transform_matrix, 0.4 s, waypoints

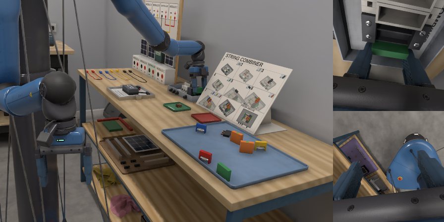R 359 -268 54, 11 -2 -99, -79 -61 -8, 94. L 217 782 50, 23 -12 -97, 47 88 1, 51. Base. Camera 888 -737 472, -47 82 -32, 85 52 8
right matrix: 0.600 -0.792 0.113 0.359 -0.795 -0.606 -0.022 -0.268 0.085 -0.077 -0.993 0.054; gripper: 0.094
left matrix: -0.852 0.471 0.231 0.217 0.456 0.882 -0.117 0.782 -0.258 0.005 -0.966 0.050; gripper: 0.051
base: 0.000 0.000 0.000

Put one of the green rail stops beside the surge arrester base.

right matrix: 0.600 -0.792 0.113 0.359 -0.795 -0.606 -0.021 -0.268 0.085 -0.077 -0.993 0.054
left matrix: -0.852 0.470 0.229 0.216 0.456 0.882 -0.116 0.782 -0.257 0.005 -0.966 0.048; gripper: 0.040
